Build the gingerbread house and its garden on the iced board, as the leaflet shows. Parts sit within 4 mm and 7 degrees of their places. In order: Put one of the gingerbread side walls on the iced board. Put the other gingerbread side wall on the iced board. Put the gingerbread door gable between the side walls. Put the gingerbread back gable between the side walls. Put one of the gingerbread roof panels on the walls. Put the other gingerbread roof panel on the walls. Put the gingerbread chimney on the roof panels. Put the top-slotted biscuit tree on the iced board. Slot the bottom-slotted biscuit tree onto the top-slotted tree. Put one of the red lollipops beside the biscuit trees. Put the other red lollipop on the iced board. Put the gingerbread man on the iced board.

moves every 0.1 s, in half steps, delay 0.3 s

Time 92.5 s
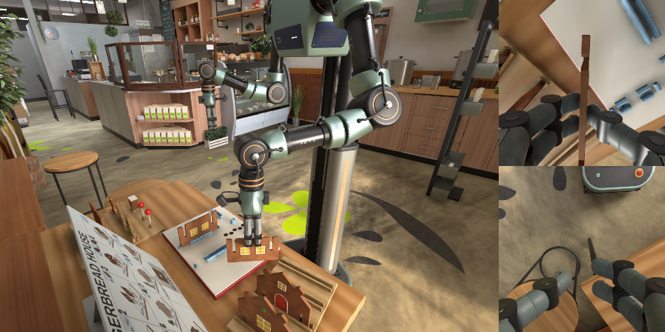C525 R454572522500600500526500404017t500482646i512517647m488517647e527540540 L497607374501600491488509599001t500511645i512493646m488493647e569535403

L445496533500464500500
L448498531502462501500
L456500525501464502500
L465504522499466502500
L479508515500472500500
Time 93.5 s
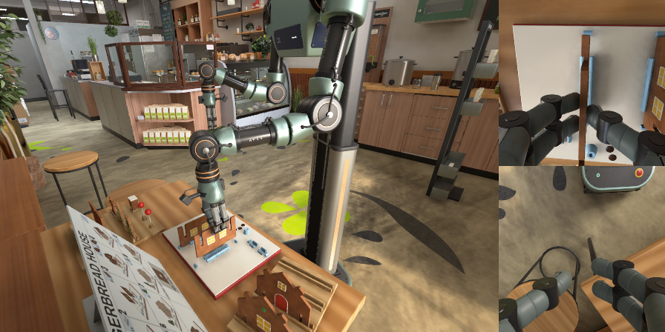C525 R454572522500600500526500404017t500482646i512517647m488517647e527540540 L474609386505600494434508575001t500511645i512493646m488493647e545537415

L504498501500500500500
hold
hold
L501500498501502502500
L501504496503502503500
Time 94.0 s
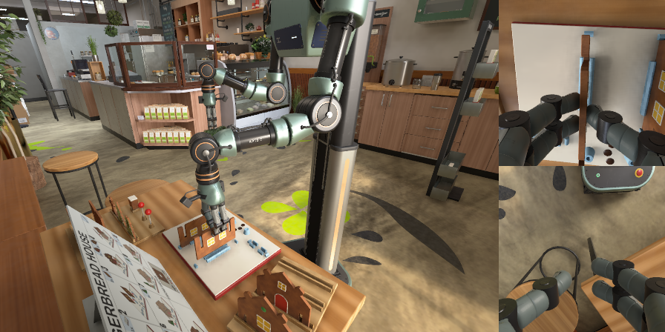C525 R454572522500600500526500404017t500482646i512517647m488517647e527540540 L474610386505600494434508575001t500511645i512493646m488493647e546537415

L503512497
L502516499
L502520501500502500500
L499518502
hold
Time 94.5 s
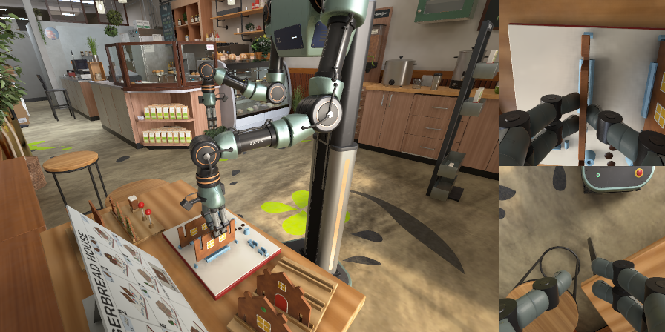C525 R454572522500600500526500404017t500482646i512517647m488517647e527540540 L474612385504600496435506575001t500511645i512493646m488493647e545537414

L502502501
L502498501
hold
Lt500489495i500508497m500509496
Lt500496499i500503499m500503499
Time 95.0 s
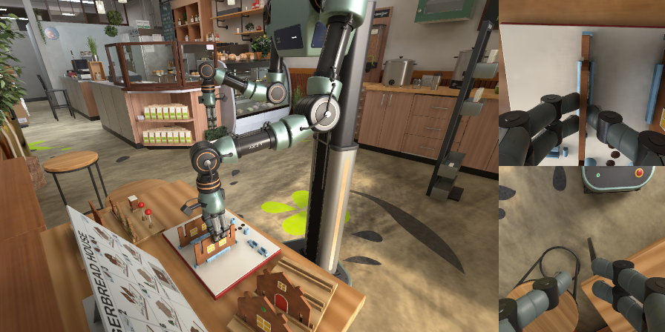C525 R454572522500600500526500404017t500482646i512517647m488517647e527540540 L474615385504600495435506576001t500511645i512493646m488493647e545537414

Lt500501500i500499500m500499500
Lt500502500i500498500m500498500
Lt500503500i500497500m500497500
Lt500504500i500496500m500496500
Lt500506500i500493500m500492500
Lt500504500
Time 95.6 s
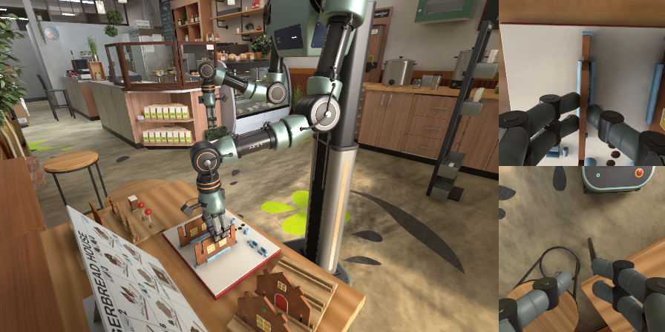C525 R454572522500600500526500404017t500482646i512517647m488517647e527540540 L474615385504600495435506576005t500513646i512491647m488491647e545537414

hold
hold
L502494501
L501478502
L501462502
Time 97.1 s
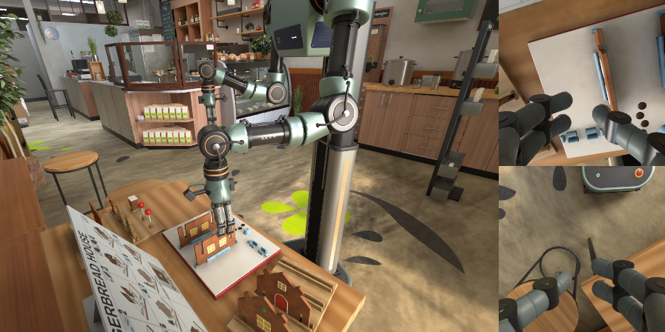C525 R454572522500600500526500404017t500482646i512517647m488517647e527540540 L482603377502600494466506594018t500518646i512483647m488483647e558536404

L551484450499536502500
L552484452500536500500
L554486453500538500500
L555486451500538500500
L554488453498538499500
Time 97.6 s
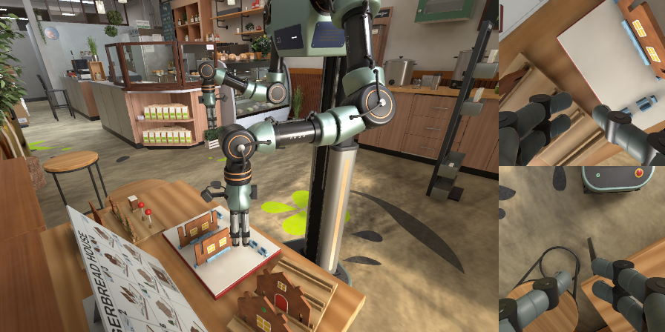C525 R454572522500600500526500404017t500482646i512517647m488517647e527540540 L495599364499600493499507600018t500518646i512483647m488483647e572528390

L554488455498536499500
L551492458500536500500
L546496461500536500500
L537500471500536500500
L529504479500532500500
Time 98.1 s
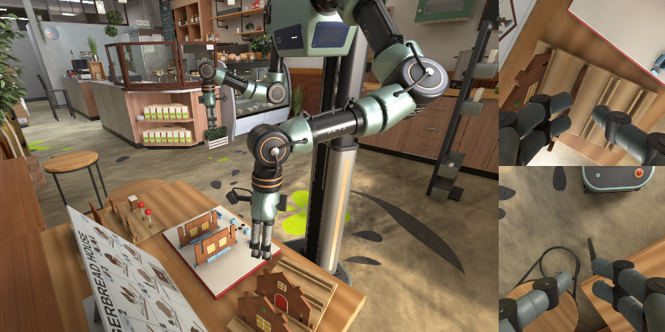C525 R454572522500600500526500404017t500482646i512517647m488517647e527540540 L510596351497600493533507594018t500518646i512483647m488483647e585513376

L516510488500524500500
L505514495498514499500
L501510502
L501502502500502500500
hold
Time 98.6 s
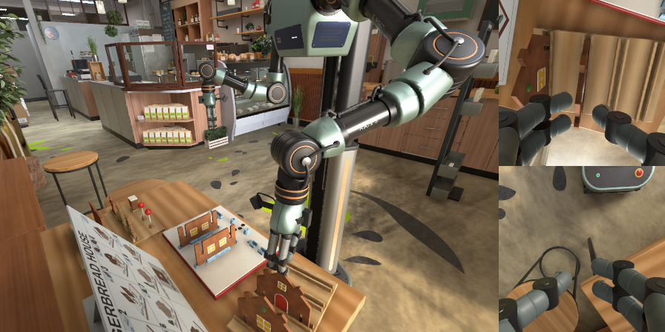C525 R454572522500600500526500404017t500482646i512517647m488517647e527540540 L517598344495600494558507581018t500518646i512483647m488483647e588508373

hold
L500516500
L498534499
L498540499498498501500
L498536499
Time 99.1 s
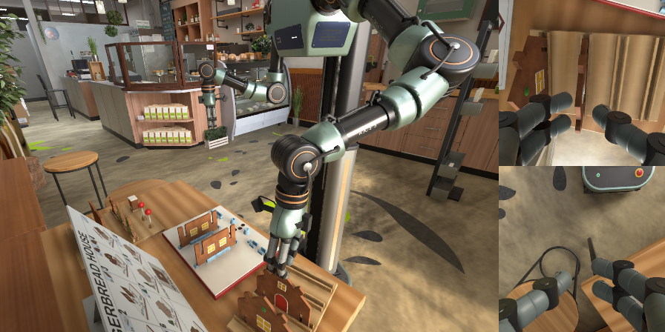C525 R454572522500600500526500404017t500482646i512517647m488517647e527540540 L517600344495600494560507580018t500518646i512483647m488483647e587510375

L499522502
L501506502500500500500
hold
hold
Lt500495500i500504500m500505500
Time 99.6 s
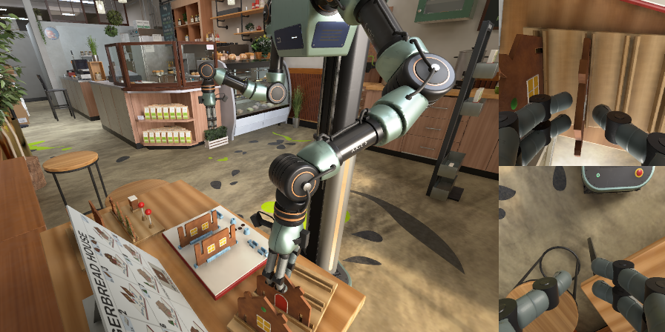C525 R454572522500600500526500404017t500482646i512517647m488517647e527540540 L516609344495600494559508580018t500518646i512483647m488483647e584517380

Lt500494500i500505500m500506500
Li500505500
Lt500494500i500505500m500506500
Lt500494500i500505500m500506500
Lt500494500i500505500m500506500
Lt500498499i500501499m500502499
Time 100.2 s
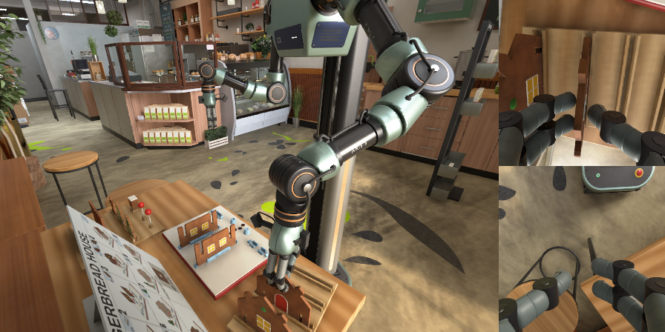C525 R454572522500600500526500404017t500482646i512517647m488517647e527540540 L516609344495600494559508580008t500513646i512488647m488488647e584517380

Lt500493496i500505497m500507496
Lt500486492i500510495m500511494
Lt500482490i500513494m500515493
L499492502m500514494
L499476502t500484492
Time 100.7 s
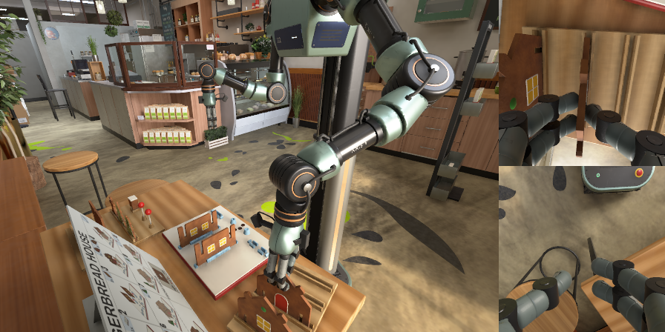C525 R454572522500600500526500404017t500482646i512517647m488517647e527540540 L516609344495600494559508580002t500509645i512491646m488491647e584517380

L498458506
L490448520500504500500
L479448540500506500500
L465448561501506502500
L453450574501506502500
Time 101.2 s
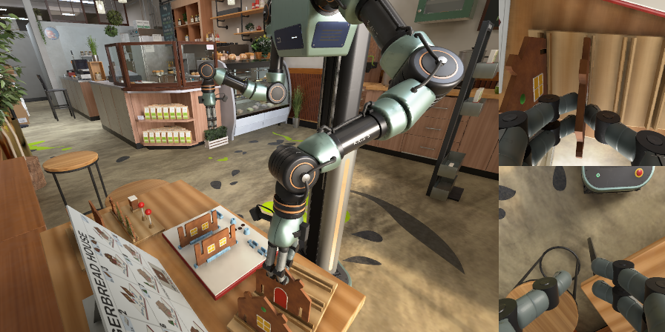C525 R454572522500600500526500404017t500482646i512517647m488517647e527540540 L515602345495600494560508580000t500509645i512491646m488491647e586512376

L446452583500508500500
L446456585500508500500
L443460588500506500500
L443464588500506500500
L442468590500506500500
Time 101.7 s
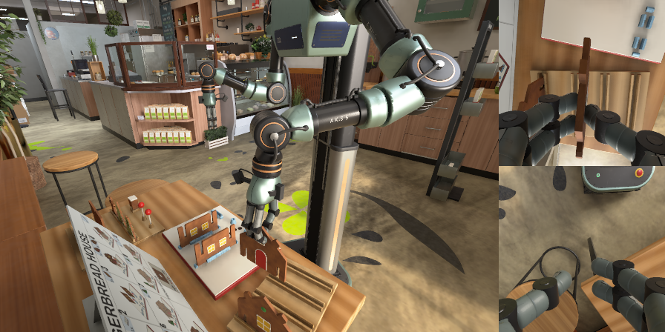C525 R454572522500600500526500404017t500482646i512517647m488517647e527540540 L502589364493600494565509576000t500509645i512491646m488491647e584518381

L442472590500506500500
L440478591500508500500
L438486589501508498500
L444496582501508498500
L451504574501508498500
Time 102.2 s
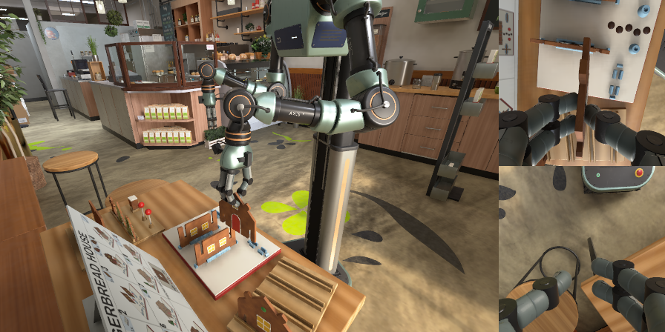C525 R454572522500600500526500404017t500482646i512517647m488517647e527540540 L486582387493600495569509572000t500509645i512491646m488491647e568535404

L467514551498506499500
L484520527498504499500
L497516510
hold
hold
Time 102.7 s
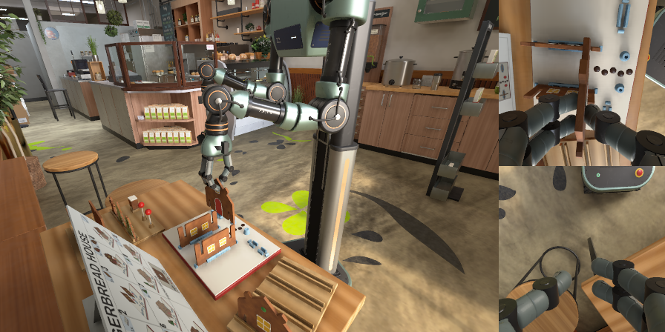C525 R454572523500600500526500404017t500482646i512517647m488517647e527540540 L475584403495600495574508567000t500509645i512491646m488491647e554540426

hold
L500506500499502502500
L499518498499504502500
L501528498
L502534499
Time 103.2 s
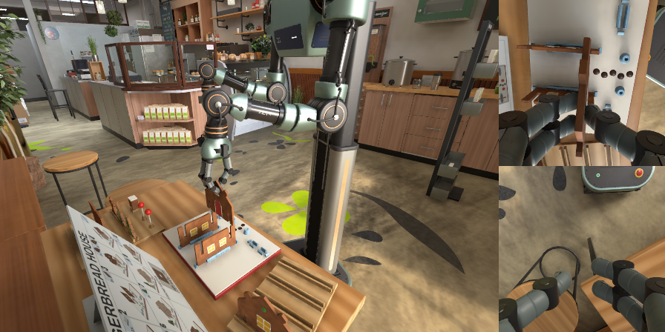C525 R454572522500600500526500404017t500482646i512517647m488517647e527540540 L475586403494600495574508567000t500509645i512491646m488491647e554540427

L502536501
L502538501
L502538501
L502536501
L502536501
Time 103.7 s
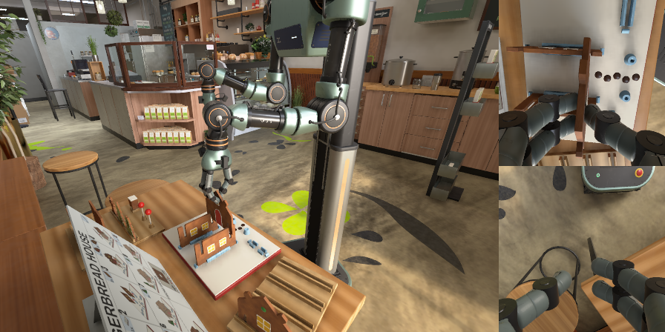C525 R454572522500600500526500404017t500482646i512517647m488517647e527540540 L475595403494600495575508566000t500509645i512491646m488491647e555540427

L502534501
L501528502
L501522502
L502512501
L502502501
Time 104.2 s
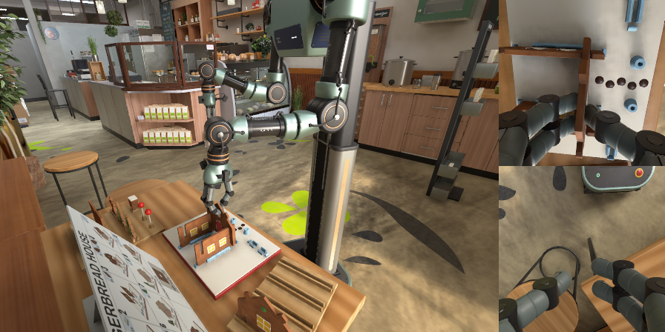C525 R454572522500600500526500404017t500482646i512517647m488517647e527540540 L475605403494600495575508566000t500509645i512491646m488491647e555540427

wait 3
Lt500488494i500510496m500511495
Lt500496499i500503499m500504499
Lt500501500i500499500m500499500
Lt500502500i500498500m500498500
Lt500503500i500497500m500497500
Lt500504500i500496500m500496500
Lt500507500i500494500m500494500
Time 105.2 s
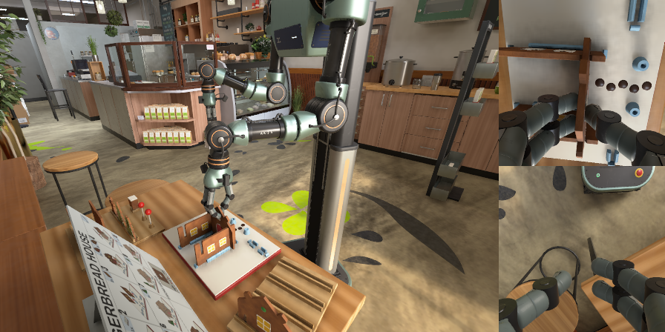C525 R454572523500600500526500404017t500482646i512517647m488517647e527540540 L475607403494600495575508566004t500511645i512489646m488490647e555540427

Lt500505500i500496500
Li500497500
hold
L502494501t500501500
L504476501
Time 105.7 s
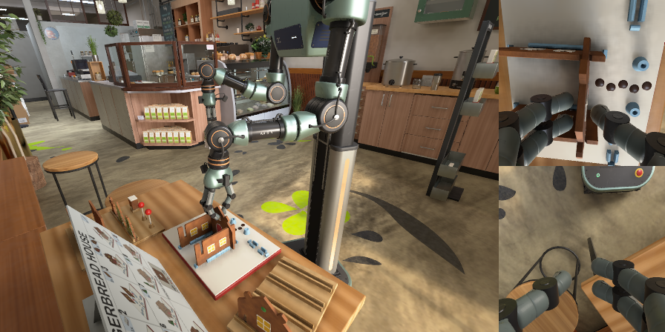C525 R454572523500600500526500404017t500482646i512517647m488517647e527540540 L475607403494600495575508566017t500517646i512484646m488484647e555540427

L506458502
L506450500
L508452492500498500500
L517464467500496500500
L528480441501494498500
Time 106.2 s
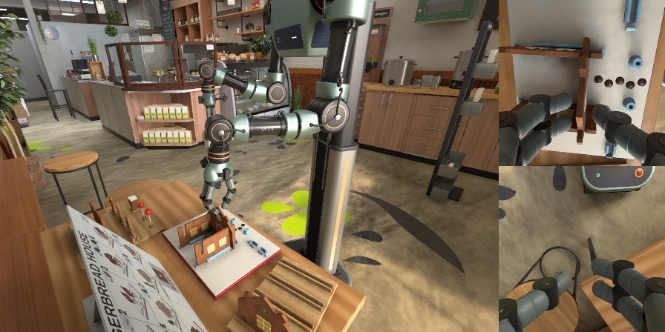C525 R454572523500600500526500404017t500482646i512517647m488517647e527540540 L475600403493600495575508566018t500518646i512483646m488483647e556540427

L537492419501492498500
L541500403500492500500
L544504400500492500500
L543502402500492500500
L543502404500494500500
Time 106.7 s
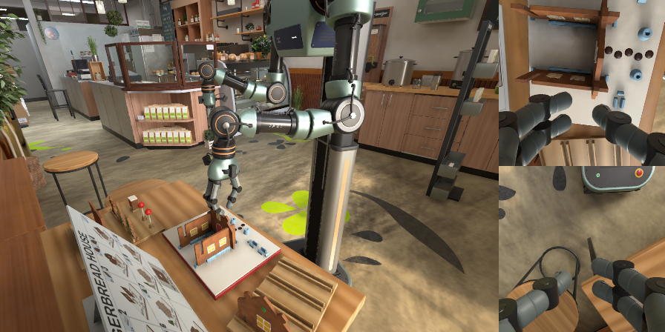C525 R454572523500600500526500404017t500482646i512517647m488517647e527540540 L482595389494600494571508570018t500518646i512483646m488483647e561539415

L543502402500494500500
L543498402500492500500
L543498402500492500500
L543498402499492502500
L542496406499492502500
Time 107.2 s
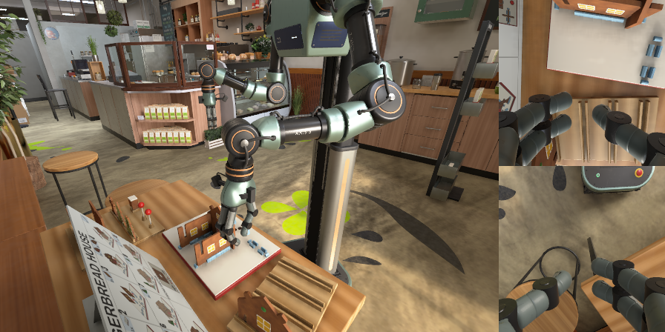C525 R454572522500600500526500404017t500482646i512517647m488517647e527540540 L494596359495600494566507575018t500518646i512483646m488483647e572526387

L540498414500492500500
L536502421500492500500
L522510448
L514518473498498499500
L505512491
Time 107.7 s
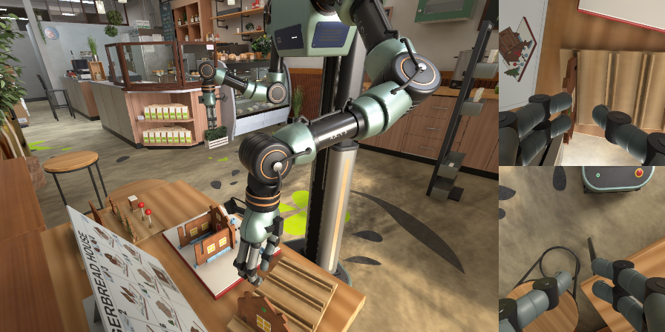C525 R454572522500600500526500404017t500482646i512517647m488517647e527540540 L505597334495600495560507579018t500518646i512483646m488483647e574515375

hold
hold
hold
L502518501
L500536500
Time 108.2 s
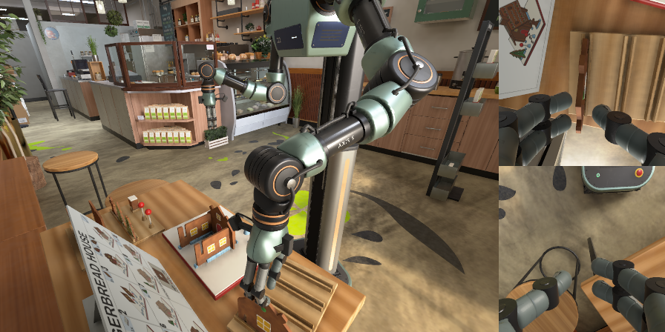C525 R454572522500600500526500404017t500482646i512517647m488517647e527540540 L506599330496600494560508580018t500518646i512483646m488483647e572516375

L498544499
L498538499
L499522502
hold
hold
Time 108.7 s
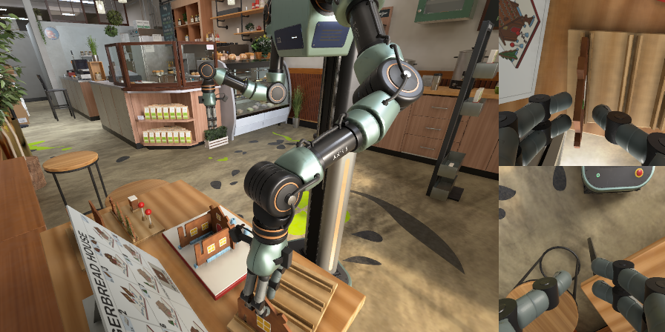C525 R454572522500600500526500404017t500482646i512517647m488517647e527540540 L506608330496600494560507580018t500518646i512483646m488483647e567520378

hold
Lt500496500i500504500m500505500
Lt500495500m500506500
Lt500495500i500504500
Lt500495500i500505500m500506499
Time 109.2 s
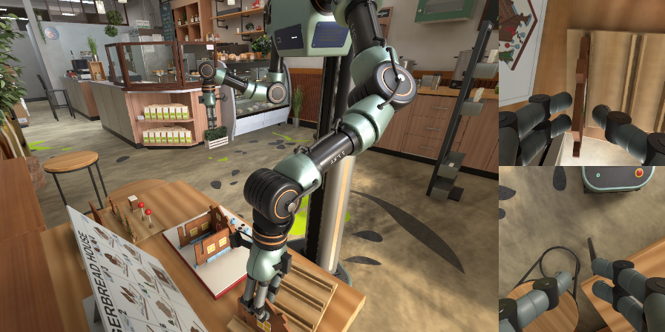C525 R454572522500600500526500404017t500482646i512517647m488517647e527540540 L506609330496600494560508580017t500518646i512484646m488484647e567520379

Lt500495500m500506500
Lt500495500i500505500m500506500
Lt500500499i500505500m500500499
Lt500500499i500505500m500500499
Lt500494498i500502499m500505498
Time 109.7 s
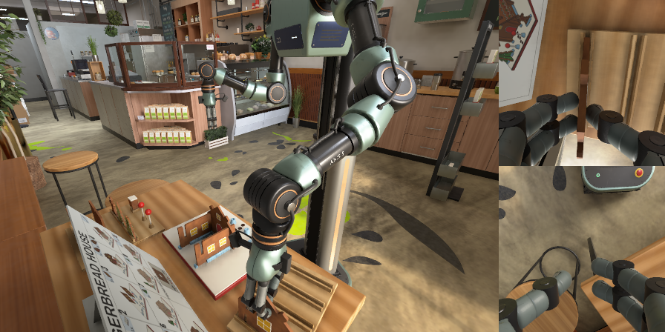C525 R454572522500600500526500404017t500482646i512517647m488517647e527540540 L506609330496600494560508580004t500511646i512490647m488491648e567520379

Lt500486495i500506497m500511497
Lt500481491i500510494m500514494
Lt500482491i500512494m500515493
L502494501
L502476501m500515493
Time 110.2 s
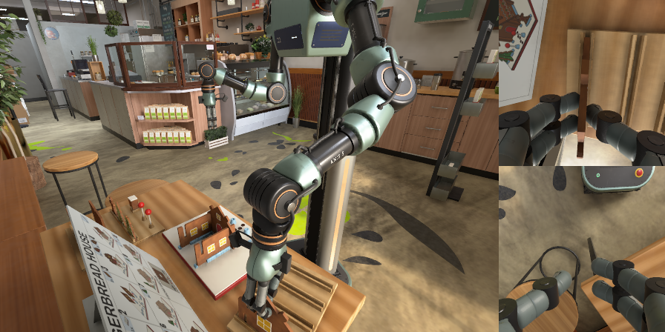C525 R454572522500600500526500404017t500482646i512517647m488517647e527540540 L506609330496600494560508580001t500510646i512491647m488492647e567520379

L498454506502500501500
L485442523504502501500
L472442542506504502500
L455446560506506502500
L443452573504508501500
